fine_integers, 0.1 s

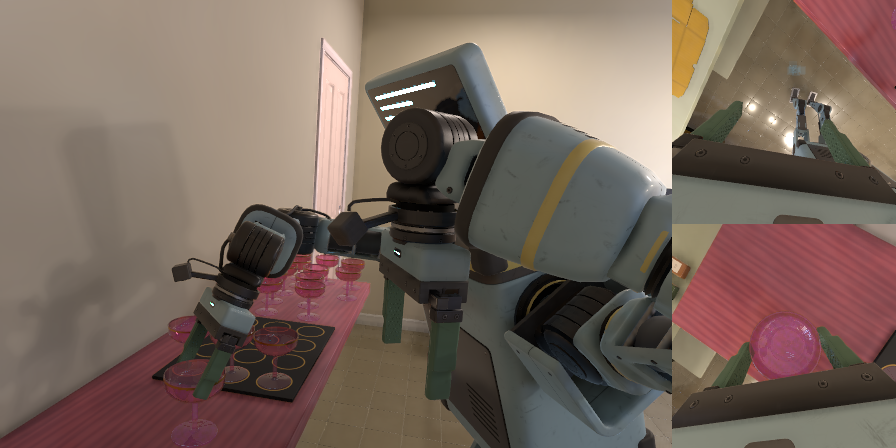R 559 62 134, 42 15 -89, 34 -94 1, 89. L 325 318 272, 0 0 -100, 0 -100 0, 110. Base. Camera 504 718 465, -22 -96 -14, -97 22 6
55900,6166,13394,-29441,-5149,-6972,8888,32530,31765,27194,31404,17,12,11000,0,0,0

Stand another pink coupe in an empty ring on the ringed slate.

55423,2215,16696,-29450,-5160,-6931,8093,32507,31727,27213,31411,20,13,11000,-7,-7,-1
